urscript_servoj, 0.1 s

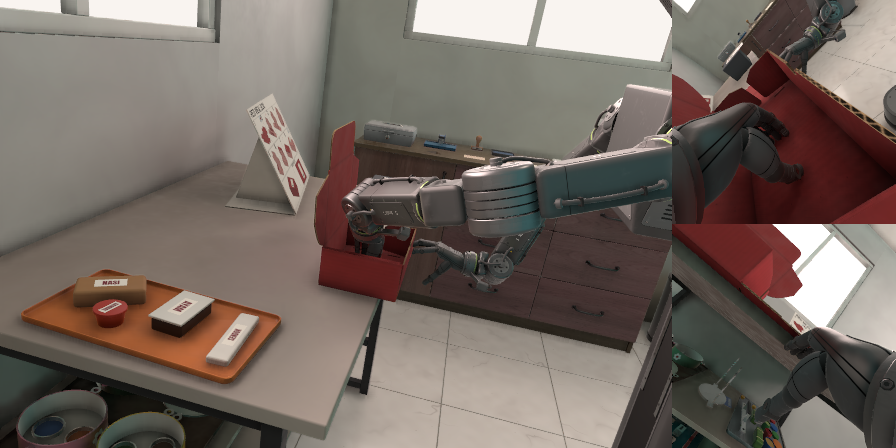R joints 21 51 -84 91 -84 -65 140, 458 -227 736, 81 11 -57, 56 7 82, 81, tips 13 -10 103, 17 88 105, 3 89 105, -10 90 102, -23 87 86. L joints 74 26 -97 70 115 -48 -63, 543 39 815, 1 -1 -100, 1 100 -1, 44, tips 13 -11 104, 18 -66 105, 3 -70 105, -10 -68 102, -23 -69 92. Torso joints 711. Base. Camera 407 1018 1261, 21 -92 -34, -96 -26 12
servoj([0.3580, 0.8892, -1.4592, 1.5920, -1.4607, -1.1292, 2.4390]) # right
rq_move(0) # right
set_thumb([0.013, -0.010, 0.103]) # right
set_index([0.017, 0.088, 0.105]) # right
set_middle([0.003, 0.089, 0.105]) # right
set_ring([-0.010, 0.090, 0.102]) # right
set_little([-0.023, 0.087, 0.086]) # right
servoj([1.2852, 0.4513, -1.6982, 1.2189, 2.0106, -0.8390, -1.0928]) # left
rq_move(117) # left
set_thumb([0.013, -0.011, 0.104]) # left
set_index([0.018, -0.066, 0.105]) # left
set_middle([0.003, -0.070, 0.105]) # left
set_ring([-0.010, -0.068, 0.102]) # left
set_little([-0.023, -0.069, 0.092]) # left
set_torso([0.711])
set_base([0.000, 0.000, 0.0000])

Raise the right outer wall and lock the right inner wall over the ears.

servoj([0.3706, 0.9635, -1.4299, 1.7294, -1.4086, -1.1047, 2.3636]) # right
set_index([0.017, 0.089, 0.104]) # right
set_little([-0.023, 0.088, 0.085]) # right
servoj([1.2627, 0.4404, -1.7023, 1.1905, 2.0097, -0.8373, -1.1176]) # left
rq_move(57) # left
set_thumb([0.011, 0.003, 0.103]) # left
set_index([0.018, -0.072, 0.106]) # left
set_middle([0.003, -0.072, 0.105]) # left
set_ring([-0.010, -0.067, 0.102]) # left
set_little([-0.023, -0.070, 0.092]) # left
set_torso([0.710])
set_base([0.000, 0.000, 0.0004])
